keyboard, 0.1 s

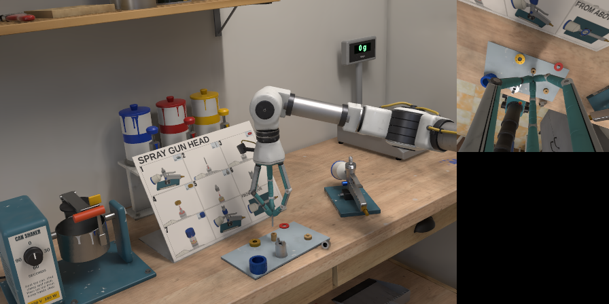R 67 593 1192, 0 100 0, 89 0 45, 0, tips 0 -6 198, 6 3 199, -6 3 199. Base. Camera 1569, -3 33 94, 100 8 0

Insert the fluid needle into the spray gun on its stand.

> d6 r9 w5 e1
